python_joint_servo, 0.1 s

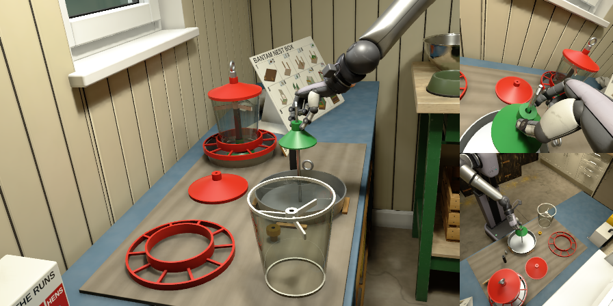R joints 123 32 27 91 56 33 -42, 645 -201 215, 35 31 -88, 72 -69 4, 11, tips 17 21 104, 17 52 106, 6 38 53, -8 36 47. Torso joints 846. Base. Camera 595 783 569, 20 -90 -39, -98 -17 -10
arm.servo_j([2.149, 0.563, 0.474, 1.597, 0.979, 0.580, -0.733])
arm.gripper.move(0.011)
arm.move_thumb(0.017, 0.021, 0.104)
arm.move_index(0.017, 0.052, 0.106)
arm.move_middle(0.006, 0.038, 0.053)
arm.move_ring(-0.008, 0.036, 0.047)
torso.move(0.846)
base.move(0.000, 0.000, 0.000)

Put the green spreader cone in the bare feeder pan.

arm.servo_j([1.986, 0.559, 0.509, 1.537, 0.791, 0.580, -0.582])
arm.gripper.move(0.000)
arm.move_thumb(0.019, 0.041, 0.097)
arm.move_index(0.017, 0.032, 0.098)
